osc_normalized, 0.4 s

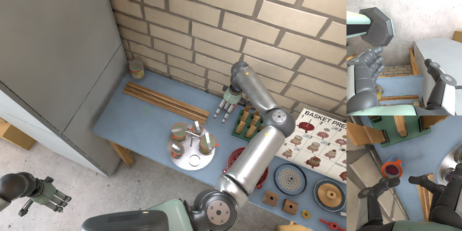R 508 -574 113, -1 1 -100, -56 83 1, 17, tips 0 -18 129, 23 103 129, 0 16 131, -23 102 129. L 353 288 244, -1 0 -100, 83 55 -1, 94, tips 0 57 145, 23 -54 147, 0 -55 147, -23 -54 147. Base. Camera 57 -110 1291, 39 -14 -91, -36 -93 -1

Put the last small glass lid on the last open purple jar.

[0.116, 0.281, 0.127, -0.011, 0.003, -0.080, 0.74, 0.000, 0.000, 0.000, 0.000, 0.000, 0.000, 0.000, 0.000, 0.000, 0.000, 0.000, 0.000, 0.000, 0.000, 0.000, 0.000, 0.000, 0.000, -0.49, 0.000, 0.000, 0.000, 0.000, 0.000, 0.000, 0.000, 0.000, 0.000, 0.000, 0.000, 0.000, 0.000, 0.000, 0.000]
